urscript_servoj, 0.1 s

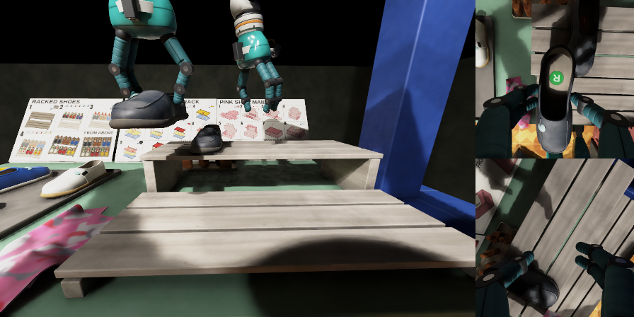R joints 138 33 -102 58 -69 88 14, 628 -50 219, 12 -16 -98, -81 -58 0, 64, tips 0 -41 145, 12 40 146, -12 40 146. L joints 110 62 -56 110 -90 102 -17, 509 138 230, 21 1 -98, 1 -100 0, 47, tips 0 33 145, 12 -30 146, -12 -32 147. Torso joints 389. Base. Head 0 15. Camera 190 0 202, 97 0 -26, 0 -100 0
servoj([2.4026, 0.5706, -1.7864, 1.0083, -1.2101, 1.5305, 0.2440]) # right
rq_move(126) # right
set_thumb([0.000, -0.041, 0.145]) # right
set_index([0.012, 0.040, 0.146]) # right
set_middle([-0.012, 0.040, 0.146]) # right
servoj([1.9217, 1.0811, -0.9736, 1.9119, -1.5695, 1.7801, -0.2981]) # left
rq_move(160) # left
set_thumb([0.000, 0.033, 0.145]) # left
set_index([0.012, -0.030, 0.146]) # left
set_middle([-0.012, -0.032, 0.147]) # left
set_torso([0.389])
set_base([0.000, 0.000, 0.0000])
set_head([-0.0005, 0.2626])

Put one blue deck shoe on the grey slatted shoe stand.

servoj([2.4021, 0.5612, -1.7863, 0.9976, -1.2101, 1.5337, 0.2415]) # right
rq_move(125) # right
servoj([1.9181, 1.0876, -0.9711, 1.9123, -1.5669, 1.7780, -0.3035]) # left
rq_move(189) # left
set_thumb([0.000, 0.008, 0.138]) # left
set_index([0.012, -0.011, 0.141]) # left
set_middle([-0.012, -0.011, 0.142]) # left
set_base([0.002, 0.006, 0.0133])
